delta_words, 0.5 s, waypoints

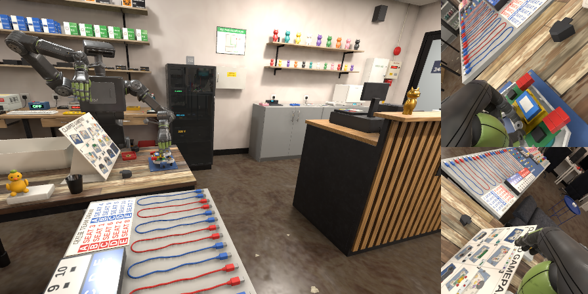R -710 137 1132, 0 100 0, 41 0 -91, 96, tips 15 -12 123, 21 106 124, 4 106 125, -13 107 122, -28 104 102. L -329 439 1151, 1 100 1, -23 -1 97, 1, tips 15 -36 123, 16 -60 124, 6 -44 69, -9 -40 61, -21 -39 55. Base. Camera 1244, 1 32 95, 100 -4 0

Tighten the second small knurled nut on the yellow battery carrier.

R near 1 tipaway 0 L right 2 near 2 cw 31 tipleft 1 open 1t500501500i500498500m500500499r500500498l500500500 B500500500
